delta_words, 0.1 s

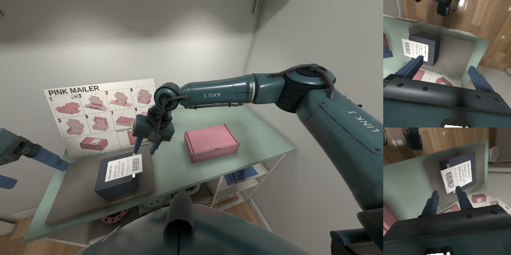R -157 345 263, -47 87 -16, -83 -50 -25, 42. L -365 283 145, 15 98 11, -95 17 -28, 110. Base. Camera 494, 0 68 73, 100 0 0

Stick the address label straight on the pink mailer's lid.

R left 7 down 8 near 3 ccw 1 open 1 L right 1 B500500500
